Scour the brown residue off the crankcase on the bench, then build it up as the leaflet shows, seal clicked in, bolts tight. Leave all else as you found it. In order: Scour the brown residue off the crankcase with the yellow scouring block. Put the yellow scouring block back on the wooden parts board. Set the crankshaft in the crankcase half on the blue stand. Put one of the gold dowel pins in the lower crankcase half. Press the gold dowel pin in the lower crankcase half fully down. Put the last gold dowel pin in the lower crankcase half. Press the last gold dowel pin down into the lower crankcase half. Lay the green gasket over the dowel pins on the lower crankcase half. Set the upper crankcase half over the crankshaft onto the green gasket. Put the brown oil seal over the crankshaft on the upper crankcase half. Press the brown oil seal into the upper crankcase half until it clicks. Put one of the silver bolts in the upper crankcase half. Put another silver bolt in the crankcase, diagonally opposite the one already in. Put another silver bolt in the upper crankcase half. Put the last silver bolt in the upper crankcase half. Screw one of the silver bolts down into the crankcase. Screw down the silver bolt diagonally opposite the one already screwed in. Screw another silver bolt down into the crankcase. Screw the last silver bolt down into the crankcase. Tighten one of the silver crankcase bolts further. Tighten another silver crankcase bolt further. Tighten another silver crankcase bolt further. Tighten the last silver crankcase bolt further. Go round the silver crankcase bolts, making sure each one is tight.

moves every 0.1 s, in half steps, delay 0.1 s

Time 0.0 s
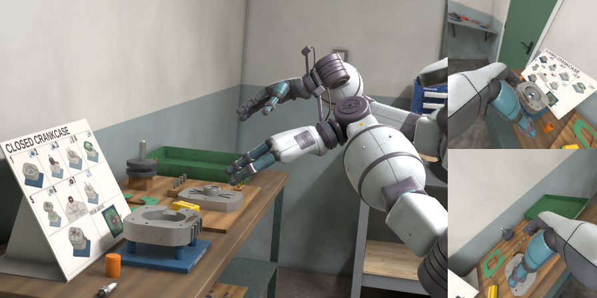C510 R523561771432557454456517588119t521486652i530630654m506630655e617567867 L517577643434561543553497585119t521513652i530370654m506370654e607597549

hold
L503498487500498500500
L505496467500494500500
L511494445500488500500
L515494427500484500500
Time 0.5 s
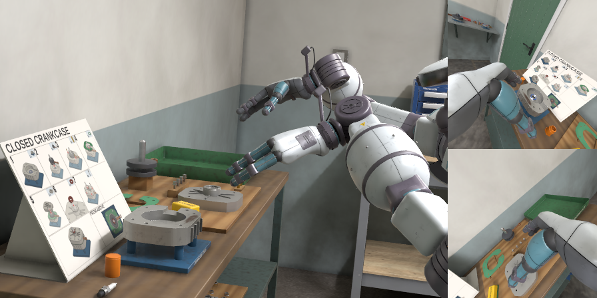C510 R523561771432557454456517588119t521486652i530630654m506630655e617567867 L518577639433561542551497586119t521514652i530370654m506370654e610595548

L519492414500482500500
L523490404500480500500
L528490399500478500500
L529490396500478500500
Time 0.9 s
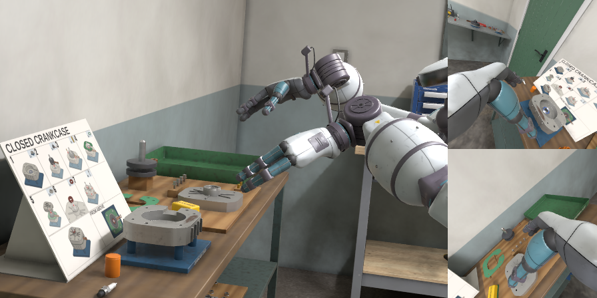C510 R523561771432557454455517588119t521486652i530630654m506630655e617567867 L522575621427561533539497592119t521514652i530370654m506370654e627584540

L534492399499478498500e636360481
L537492402499478498500e626370498
L541494403500478500500e621390510
L544498405500478500500
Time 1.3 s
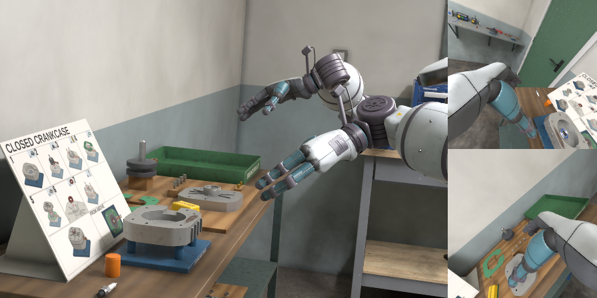C510 R523561771432557454455517588119t521486652i530630654m506630655e618567867 L528574600424561521524497597119t521514652i530370654m506370654e653558535

L548498405500478500500
L549498409499478498500
L546498421498480499500
L539500433499484498500
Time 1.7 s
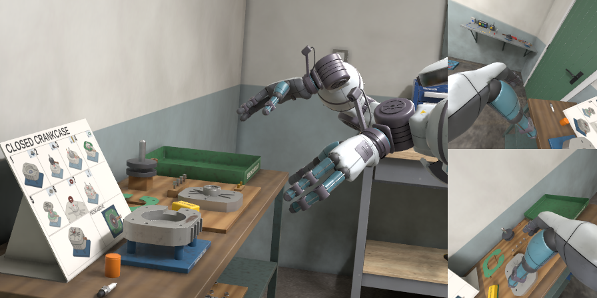C510 R523561771432557454455517588119t521486652i530630654m506630655e617567867 L538573581421561510510497599119t521514652i530370654m506370654e676540540

L531502448499488498500
L524500460500490500500
L516500475
L506502490500496500500
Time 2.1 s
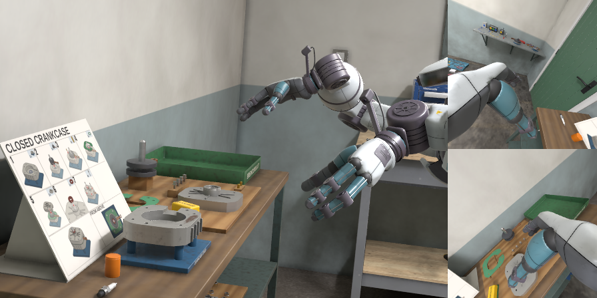C510 R523561771432557454455517588119t521486652i530630654m506630655e617567867 L544573570421561503502497600119t521514652i530370654m506370654e687535544

L499500498
hold
L500500500
hold
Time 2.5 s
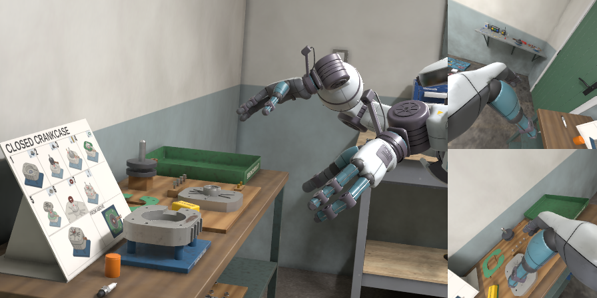C510 R523561771432557454456517588119t521486652i530630654m506630655e617567867 L544573569421561502501497600119t521514652i530370654m506370654e688534544

R502492499e495506497 L502492499e499496498
R502478499e490508493 L502478499e499488498
R500464500e487500491 L500464500e499476496
R500454500e487490489 L501456502e499470496
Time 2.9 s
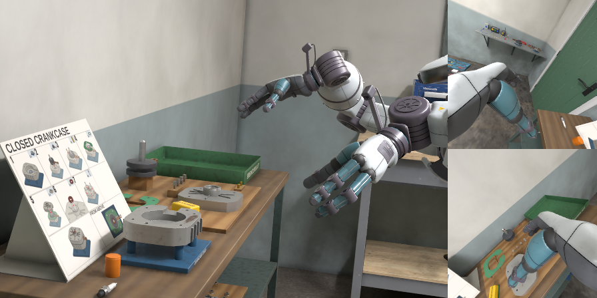C510 R523558771432557454455517588119t521486652i530630654m506630655e616568866 L545570569421561502501497600119t521514652i530370654m506370654e689533544

R502446499501500502500e487484489 L500448500e499468496
R502454499e492480492 L500454500e498470494
R500458500e496476493 L500458500e498470494
R498460501e496472493 L500458500e498470494
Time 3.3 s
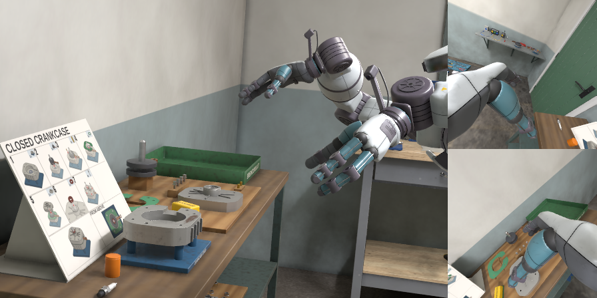C510 R524548771431557454455516588119t521486652i530630654m506630655e614565864 L545561570421561503501497600119t521514652i530370654m506370654e688527543

R498460501e496472495 L499458498e498470494
R500458500e498470494 L500458500e498468494
R500458500e498470494 L500458500e498466494
R500456500e498468494 L500456500e498466494
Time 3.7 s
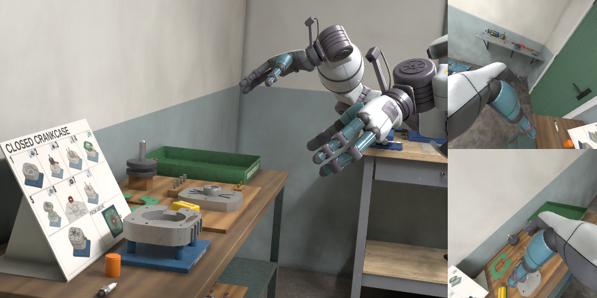C510 R524539771431557454455516588119t521486652i530630654m506630655e613559863 L545552569421561502501497600119t521514652i530370654m506370654e688521542

R500454500e498466494 L500456500e498466494
R500456500e498464494 L500458500e496464495
R500456500e498466494 L500456500e496464495
R500458500e500466494 L498458501e496466495
